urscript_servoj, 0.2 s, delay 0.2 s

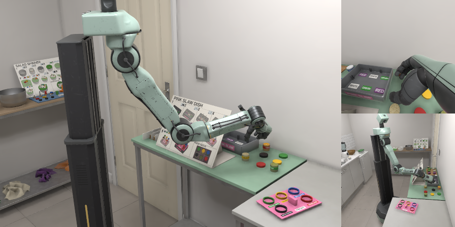R joints -8 27 77 41 -80 -12, 656 268 117, -31 45 -84, 83 55 0, 52, tips 19 20 149, 31 92 150, 9 92 150, -13 49 80. Torso joints 731. Base. Camera 312 -1555 891, -3 94 -33, 100 2 -4
servoj([-0.1475, 0.4714, 1.3492, 0.7227, -1.3900, -0.2128])
rq_move(139)
set_thumb([0.019, 0.020, 0.149])
set_index([0.031, 0.092, 0.150])
set_middle([0.009, 0.092, 0.150])
set_ring([-0.013, 0.049, 0.080])
set_torso([0.731])
set_base([0.000, 0.000, 0.0000])

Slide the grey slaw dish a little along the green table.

servoj([-0.2169, 0.6039, 1.0981, 0.8429, -1.4177, -0.3584])
rq_move(138)
set_index([0.031, 0.091, 0.150])
set_base([0.000, 0.000, -0.0004])
